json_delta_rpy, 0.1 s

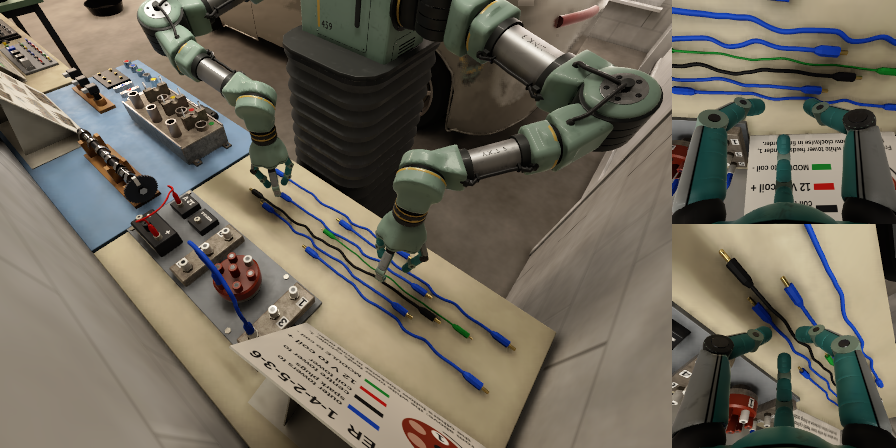R 390 33 918, 0 6 -100, -42 91 6, 32, tips 0 -24 147, 21 12 147, -21 12 147. L 398 410 943, 14 3 -99, -58 81 -6, 51, tips 0 34 147, 29 -17 147, -29 -17 147. Base. Camera 733 536 1535, -46 -39 -80, -66 75 2

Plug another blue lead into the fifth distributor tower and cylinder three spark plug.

{"right": {"position": {"x": -2.5, "y": -0.9, "z": -2.9}, "rotation": {"roll": -0.5, "pitch": 0.1, "yaw": 1.0}}, "left": {"position": {"x": -7.6, "y": 9.4, "z": -2.6}, "rotation": {"roll": 1.9, "pitch": 1.9, "yaw": -3.5}}}
